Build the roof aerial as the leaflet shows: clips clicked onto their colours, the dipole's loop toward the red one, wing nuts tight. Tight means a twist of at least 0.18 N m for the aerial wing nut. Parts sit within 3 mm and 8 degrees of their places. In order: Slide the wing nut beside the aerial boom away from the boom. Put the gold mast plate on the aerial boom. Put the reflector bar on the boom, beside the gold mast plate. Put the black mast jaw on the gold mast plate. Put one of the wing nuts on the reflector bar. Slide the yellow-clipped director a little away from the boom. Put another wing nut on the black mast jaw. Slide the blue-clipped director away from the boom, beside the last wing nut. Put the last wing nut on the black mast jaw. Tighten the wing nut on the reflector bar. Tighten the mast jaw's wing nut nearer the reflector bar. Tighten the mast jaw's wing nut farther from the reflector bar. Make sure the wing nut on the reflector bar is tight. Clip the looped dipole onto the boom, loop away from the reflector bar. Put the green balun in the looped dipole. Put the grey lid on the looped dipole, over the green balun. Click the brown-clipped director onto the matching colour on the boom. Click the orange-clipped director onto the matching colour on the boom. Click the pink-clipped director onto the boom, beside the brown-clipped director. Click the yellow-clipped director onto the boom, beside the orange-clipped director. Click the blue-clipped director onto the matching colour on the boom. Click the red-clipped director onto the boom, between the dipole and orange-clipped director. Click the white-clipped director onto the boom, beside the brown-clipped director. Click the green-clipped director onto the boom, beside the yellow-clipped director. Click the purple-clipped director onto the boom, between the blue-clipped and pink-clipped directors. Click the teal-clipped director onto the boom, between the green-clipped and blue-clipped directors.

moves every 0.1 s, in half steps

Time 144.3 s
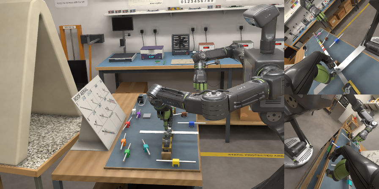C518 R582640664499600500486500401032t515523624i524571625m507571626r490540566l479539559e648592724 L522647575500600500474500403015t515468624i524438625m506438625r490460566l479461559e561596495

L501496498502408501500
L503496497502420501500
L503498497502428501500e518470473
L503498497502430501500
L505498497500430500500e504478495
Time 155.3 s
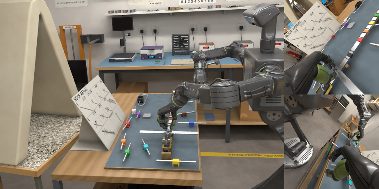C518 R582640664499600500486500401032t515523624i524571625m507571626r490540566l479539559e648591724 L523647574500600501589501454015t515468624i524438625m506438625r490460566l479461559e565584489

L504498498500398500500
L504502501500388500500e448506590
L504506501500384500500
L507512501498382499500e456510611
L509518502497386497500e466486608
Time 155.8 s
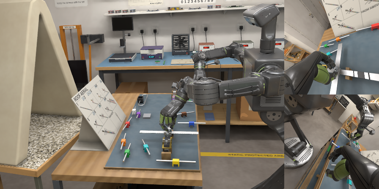C518 R582640664499600500486499401032t515523624i524571625m507571626r490540566l479539559e647591724 L524649575499600502585499553015t515468624i524438625m506438625r490460566l479461559e553587511

L506512500497424500500e481476579
L503502497497470500500
hold
hold
hold
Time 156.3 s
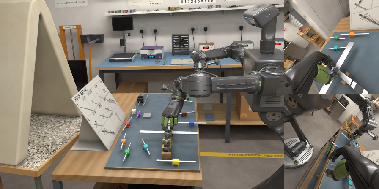C518 R582640664499600500485500401032t515523624i524571625m507571626r490540566l479539559e648592724 L525651575499600501562500578015t515468624i524438625m506438625r490460566l479461559e551584521

hold
L503500500501518498500t500498500i499500500m500501500
L501500498501536498500t501487496i498506498m500506497r500500498l500500499
L500500494501558498500t501495499i499502500m500503499r499500500l501500500
L500498494500578500500t502485495i499508498m499507497r500500498l500500498e519484439
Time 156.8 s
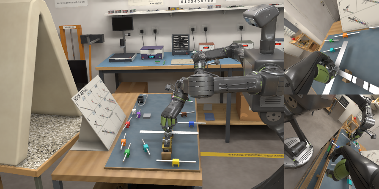C518 R582640664499600499486499401032t515523624i524571625m507571626r490540566l479539559e648592724 L524651575500600501580499559005t515462622i523441624m506442623r490460565l479461559e552583515

L498498496500586500500t501491497i500506498r500500497l500500497
L498498496500586500500t500493498i500505498m500503499e531486426
L497498497502586501500t499493498i499506498r500500497l501499498
L497498500502584501500t498491497i499507498m500501500r500500497l501499498
L498498499502574501500l501499498
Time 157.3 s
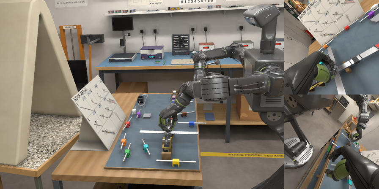C518 R582640664499600500486499401032t515523624i524571625m507571626r490540566l479539559e647592724 L524651574500600500599500484004t518462623i523440625m506446622r490460561l479460555e560580497

L500498500502562501500t497493498i500506499m500500501r500500497l500500498e526494461
L499500502500556500500t496497499i500505499m500497502l500500498
L500500503501556498500t494499500i500504499r500499498
L502500501501556498500t494499499i501502499m500497501l500499499
L503500503500552500500t494499500m500497501r499498500l500500501
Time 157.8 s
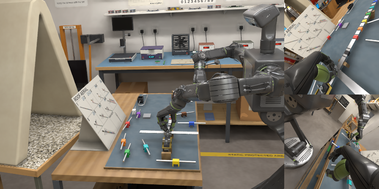C518 R582640664499600500486499401032t515523624i524571625m507571626r490540566l479539559e647592724 L523651574500600500576500435008t520465624i523439625m506443624r490459558l479459552e565579489

L503500503500540500500t493500500i501501500r499499502e502488501
L504500501503528500500i501502500r500500503l500501502
L504500501500522500500t492498499
L506500502500520500500t492499499l501500502
L506500502500520500500t493499499r500500501
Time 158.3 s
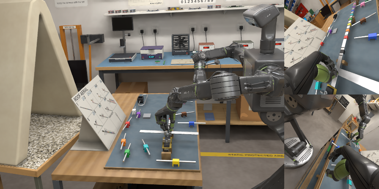C518 R582640664499600500486499401032t515523624i524571625m507571626r490540566l479539559e648592724 L522651575499600500556500417011t523466624i523439626m506441624r490459560l478460555e566577489

L504500501500520500500t493498500r500500502
L503498500500496500500t492496499i501502499r500500501
hold
Lr500500499
hold
hold
